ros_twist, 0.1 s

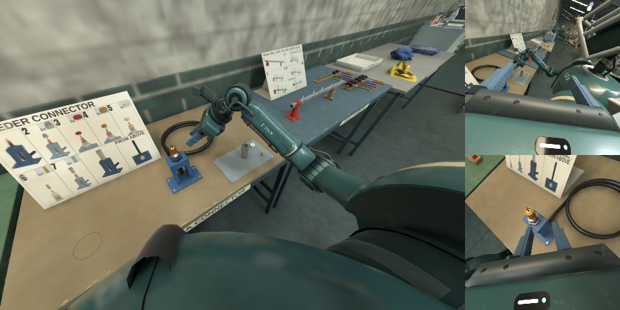R 521 -41 204, 28 67 -69, 92 -40 -1, 38. L 168 252 498, 45 -89 -7, -89 -45 9, 110. Base. Head -21 47. Camera 104 -28 537, 64 -24 -73, -35 -94 0

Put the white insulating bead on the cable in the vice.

right_twist: {linear: {x: 0.064, y: -0.222, z: -0.060}, angular: {x: -0.02, y: -0.04, z: -0.31}}
right_gripper: {position: 0.038}
left_twist: {linear: {x: 0.000, y: 0.000, z: 0.000}, angular: {x: 0.00, y: 0.00, z: 0.00}}
left_gripper: {position: 0.110}
cmd_vel: {linear: {x: 0.000, y: 0.000}, angular: {z: 0.00}}
head: {pan: 0.00, tilt: 0.00}
